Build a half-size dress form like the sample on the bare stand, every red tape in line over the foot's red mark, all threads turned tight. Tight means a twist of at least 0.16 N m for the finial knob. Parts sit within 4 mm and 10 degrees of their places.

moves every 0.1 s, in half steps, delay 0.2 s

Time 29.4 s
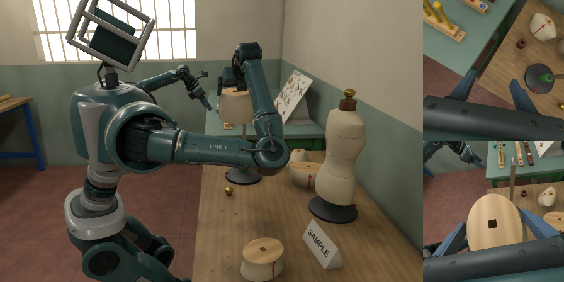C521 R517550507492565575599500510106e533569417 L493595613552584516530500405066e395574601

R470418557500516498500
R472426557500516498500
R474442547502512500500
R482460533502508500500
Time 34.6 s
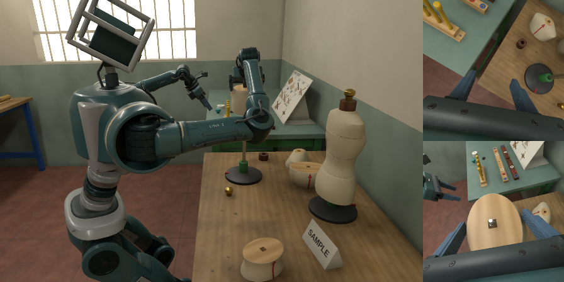C521 R533567553504564577600501495106e529570446 L493595613552584516530500404066e395574601

R500586498
R502588499
R502586500
R500586500
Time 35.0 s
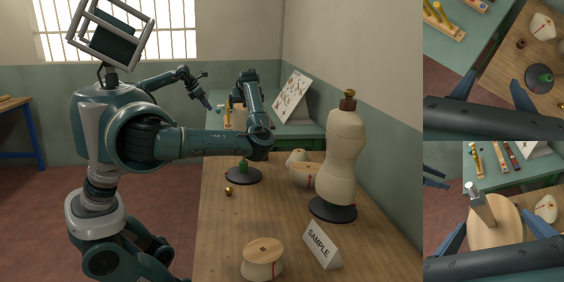C521 R533586553504564577600501495106e528582442 L493595613552584516530500405066e395574601

R500586498
R502586499
R502584499
R500572498499500498500
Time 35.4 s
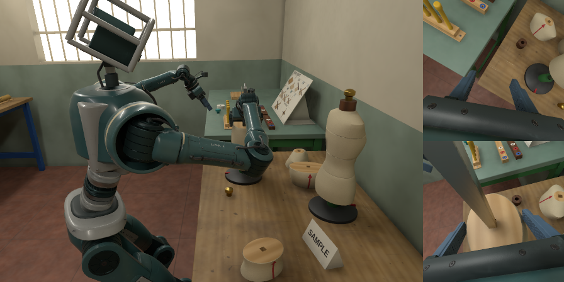C521 R533605553503564577600501495106e526592439 L493595613552584516530500405066e395574601

R500556498
R502538499
R502524499
hold
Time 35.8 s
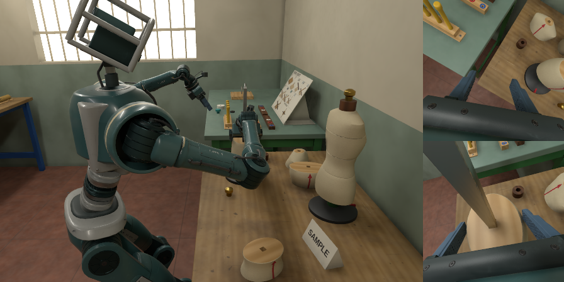C521 R533620553503564576600501495106e524598438 L493595613552584516530500405066e395574601

hold
hold
R502502500499500498510
hold
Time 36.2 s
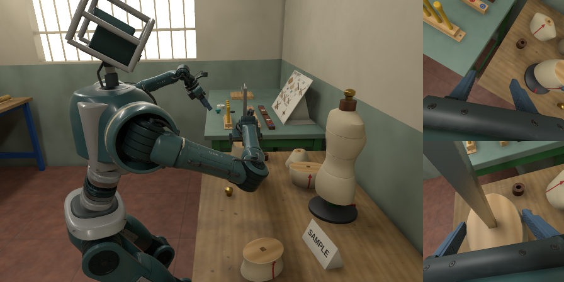C521 R533622553503564577600501495107e524599438 L493595613552584516530500405066e395574601

R498500500500500500500
hold
hold
hold
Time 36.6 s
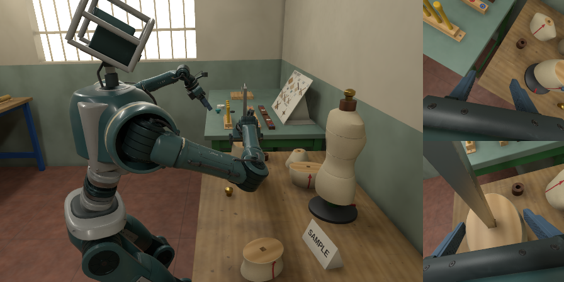C521 R533622552504564576600501495110e524599438 L493595612552584516530500405066e395575601

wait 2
R500490490
R500472467
R501458447500502500500
R501450435
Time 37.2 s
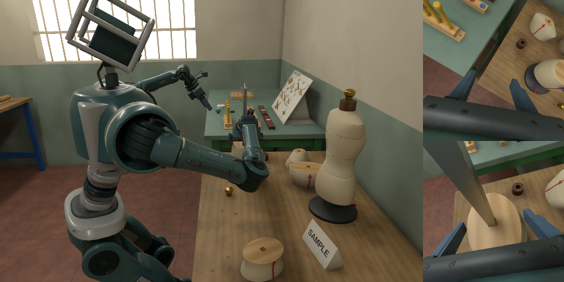C521 R533619549504564576600501495110e525598435 L493595613552584516530500405066e395574601

R512454425498506501500
R527462414495514503500
R541472405493522504500
R551480401493526504500
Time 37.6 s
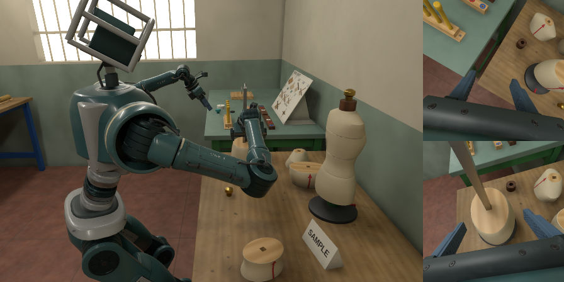C521 R536609533508566575599501489110e527594420 L493595613552584516530500404066e395574601

R555482400490526506500
R555484400490526506500
R555482400491526504500
R554484398491528504500
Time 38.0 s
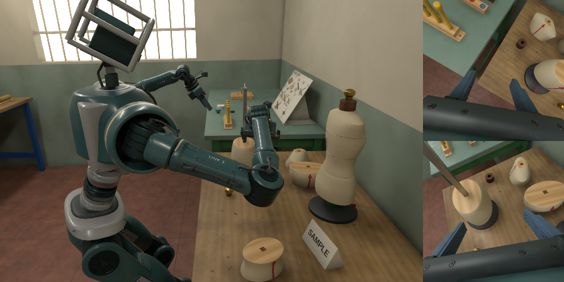C521 R547605511520571568595503469110e527589404 L493595612552584516530500404066e395574601

R554482398493528504500
R553482400492526506500
R553484400490526506500
R553484400491526504500
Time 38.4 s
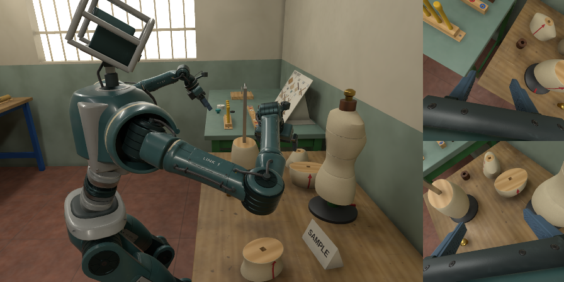C521 R559601489530575558587504451110e523584389 L493595612552584516530500404066e395574601

R554482398491526504500
R554482398491528504500
R551482399491528504500
R548482403491526504500
